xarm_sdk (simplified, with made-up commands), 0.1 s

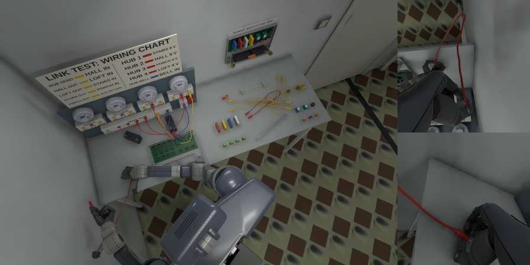R 563 44 -2, 0 0 -100, 86 51 0, 9, tips 18 30 107, 18 65 108, 6 44 74, -10 40 66, -22 39 59. L 507 242 281, 100 0 0, 0 26 97, 0, tips 15 -37 125, 16 -54 126, 7 -45 64, -10 -43 56, -22 -42 51. Base. Camera 50 -27 1474, 25 -26 -93, -77 -63 -3
right.set_servo_cartesian([563.2, 44.1, -1.8, -179.9, 0.0, 120.9])
right.set_gripper_position(84)
right.move_thumb(17.6, 29.8, 106.5)
right.move_index(18.0, 64.7, 107.9)
right.move_middle(6.4, 43.8, 73.9)
right.move_ring(-10.1, 40.2, 66.1)
right.move_little(-21.7, 39.0, 59.5)
left.set_servo_cartesian([506.5, 241.8, 281.4, 90.2, 14.9, 90.2])
left.set_gripper_position(0)
left.move_thumb(15.1, -36.7, 124.6)
left.move_index(16.2, -54.1, 125.7)
left.move_middle(6.6, -44.9, 63.7)
left.move_ring(-10.1, -43.0, 56.2)
left.move_little(-21.9, -41.5, 51.4)
base.move(0.0, 0.0, 0.0)

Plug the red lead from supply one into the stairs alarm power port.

right.set_servo_cartesian([563.2, 44.7, -1.5, -179.9, 0.0, 120.9])
right.set_gripper_position(73)
right.move_thumb(17.6, 32.2, 106.6)
right.move_index(18.0, 62.3, 107.9)
right.move_middle(6.4, 43.5, 73.8)
right.move_ring(-10.1, 40.2, 66.2)
right.move_little(-21.5, 39.1, 59.5)
left.set_servo_cartesian([506.3, 241.9, 281.5, 90.2, 14.9, 90.2])
left.set_gripper_position(4)
left.move_thumb(16.0, -44.7, 122.3)
left.move_index(18.0, -45.0, 122.3)
left.move_ring(-10.3, -43.3, 56.0)
left.move_little(-21.2, -40.7, 52.0)
base.move(0.0, -0.1, 0.0)
